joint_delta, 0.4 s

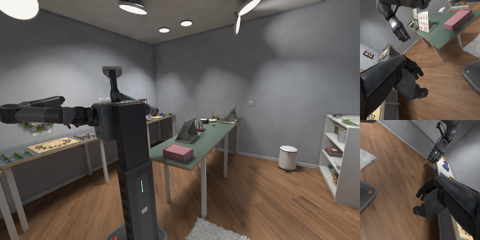R joints 38 65 -13 121 106 -87 -29, 471 -171 394, 3 0 -100, 9 100 0, 25, tips 16 26 124, 25 67 124, 6 68 125, -14 68 121. L joints 63 88 -48 122 124 -66 -38, 467 172 387, 2 1 -100, -9 100 1, 36, tips 17 -21 124, 26 -73 125, 6 -74 125, -15 -73 121. Torso joints 759. Base. Camera -975 501 649, 64 -74 -20, -76 -65 -4

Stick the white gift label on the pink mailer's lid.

R499500500499500500499501t500500500i500500500m500500500r500500500 L500498499499499499501501t500500500i500500500r500500500 B614493427
